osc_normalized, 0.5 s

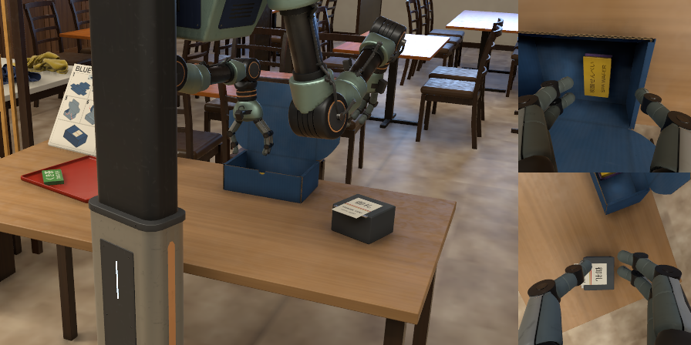R 447 -184 287, 9 35 -93, 100 -4 8, 33, tips 0 -26 146, 12 25 147, -12 25 147. L 497 182 115, 0 -13 -99, -28 95 -12, 81, tips 0 50 146, 12 -48 146, -12 -48 147. Base. Camera -994 -1011 715, 74 58 -33, 62 -78 3

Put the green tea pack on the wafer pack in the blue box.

[0.000, 0.005, 0.001, 0.000, 0.000, 0.000, 0.46, 0.000, 0.000, 0.000, 0.000, 0.000, 0.000, 0.000, 0.000, 0.000, -0.305, 0.721, 0.097, 0.040, 0.002, 0.131, -0.30, 0.000, 0.000, 0.000, 0.000, 0.000, 0.000, 0.000, 0.000, 0.000, 0.000, 0.000, 0.000]
